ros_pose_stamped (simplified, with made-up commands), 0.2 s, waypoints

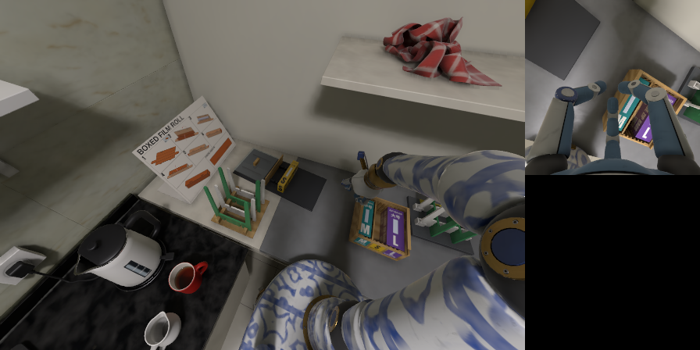R 474 19 983, 39 3 -92, -1 -100 -4, 21, tips 0 -19 147, 15 10 146, -16 10 146. Base. Camera 9 181 1526, 57 25 -78, 40 -92 0
pose: {position: {x: 0.4741, y: 0.0193, z: 0.9827}, orientation: {x: -0.980, y: 0.009, z: -0.200, w: 0.020}}
gripper: {position: 0.0210}
thumb: {thumb_x: 0.0000, thumb_y: -0.0188, thumb_z: 0.1467}
index: {index_x: 0.0152, index_y: 0.0095, index_z: 0.1462}
middle: {middle_x: -0.0159, middle_y: 0.0099, middle_z: 0.1461}
base: {forward: 0.0000, left: 0.0000, turn_left: 0.000}

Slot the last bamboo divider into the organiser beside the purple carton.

pose: {position: {x: 0.4853, y: 0.0695, z: 0.9904}, orientation: {x: -0.963, y: 0.018, z: -0.265, w: 0.053}}
gripper: {position: 0.0211}
thumb: {thumb_x: 0.0000, thumb_y: -0.0193, thumb_z: 0.1468}
index: {index_x: 0.0156, index_y: 0.0095, index_z: 0.1462}
middle: {middle_x: -0.0161, middle_y: 0.0102, middle_z: 0.1464}
base: {forward: 0.0000, left: 0.0001, turn_left: 0.000}
